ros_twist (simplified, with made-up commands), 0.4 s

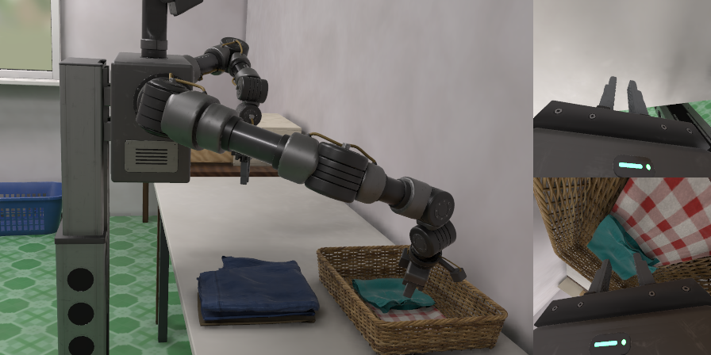R 655 -283 84, 12 58 -81, -50 -66 -55, 39. L 346 323 180, 0 0 -100, -35 -94 0, 21. Base. Camera 21 -1534 666, 20 95 -24, 98 -19 6

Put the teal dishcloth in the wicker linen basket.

right_twist: {linear: {x: 0.011, y: 0.004, z: -0.016}, angular: {x: 0.09, y: -0.38, z: 0.54}}
right_gripper: {position: 0.036}
left_twist: {linear: {x: 0.000, y: 0.000, z: 0.000}, angular: {x: 0.00, y: 0.00, z: 0.00}}
left_gripper: {position: 0.021}
cmd_vel: {linear: {x: 0.000, y: 0.000}, angular: {z: 0.000}}
